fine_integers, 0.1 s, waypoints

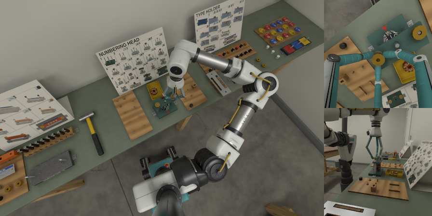R 450 -212 138, 0 0 -100, 82 57 0, 24, tips 0 -17 199, 16 10 199, -16 10 199. Camera 141 -28 869, 34 -12 -93, -35 -94 0
44975,-21177,13826,-14554,-27820,52,2369,0,-1717,19864,1590,960,19886,-1628,977,19921

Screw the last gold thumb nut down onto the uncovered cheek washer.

44956,-21182,12981,-14701,-27751,40,921,0,-713,19547,288,98,19396,-255,150,19409
